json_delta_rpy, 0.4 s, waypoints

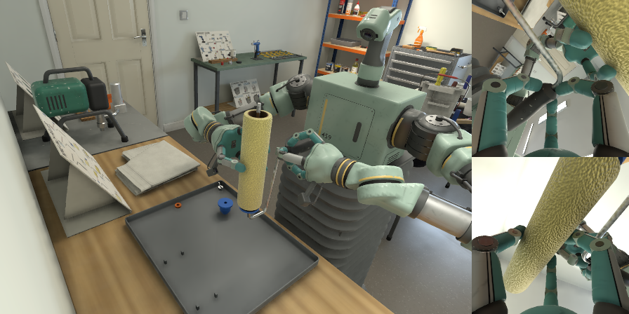R 466 18 320, 1 100 0, -100 1 -1, 56, tips 0 -50 146, 24 16 144, -23 16 144. L 372 13 320, 0 -99 -12, 97 -3 25, 23, tips 0 17 129, 21 -10 132, -16 -6 131. Base. Camera 874 413 654, -57 -65 -50, -78 63 6

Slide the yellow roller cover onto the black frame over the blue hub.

{"right": {"position": {"x": -0.1, "y": -0.1, "z": 0.3}, "rotation": {"roll": -0.1, "pitch": 0.0, "yaw": 0.0}, "grip": 0.41, "thumb": {"thumb_x": 0.0, "thumb_y": -2.2, "thumb_z": 0.0}, "index": {"index_x": 0.9, "index_y": 0.2, "index_z": 1.1}, "middle": {"middle_x": -0.9, "middle_y": 0.2, "middle_z": 1.0}}, "left": {"position": {"x": -0.1, "y": 0.0, "z": 0.5}, "grip": 0.05, "thumb": {"thumb_x": 0.0, "thumb_y": -2.7, "thumb_z": -1.4}, "index": {"index_x": -24.0, "index_y": 7.1, "index_z": -16.9}, "middle": {"middle_x": 20.7, "middle_y": 0.4, "middle_z": -13.0}}, "base": {"forward": 0.1, "left": 0.1, "turn_left": 0.0}}
